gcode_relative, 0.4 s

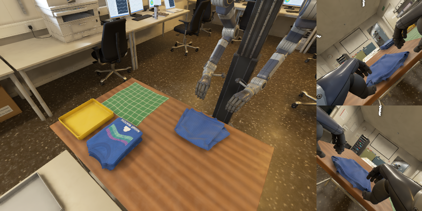R 335 -92 881, 56 15 -81, 79 21 58, 36, tips 15 21 124, 21 72 126, 4 72 125, -12 74 122, -28 75 109. L 336 81 881, 56 -15 -82, -79 21 -58, 37, tips 15 -21 125, 21 -72 125, 4 -73 125, -12 -73 122, -28 -75 109. Base. Camera 1116 161 1514, -58 -45 -68, -62 78 1

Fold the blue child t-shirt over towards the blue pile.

T1 G91 G1 X6.9 Y-0.2 Z-20.1 A2.3 B-8.3 C-1.4 S35.6
T2 G91 G1 X7.7 Y-2.8 Z-20.7 A-2.3 B-8.6 C1.6 S36.8
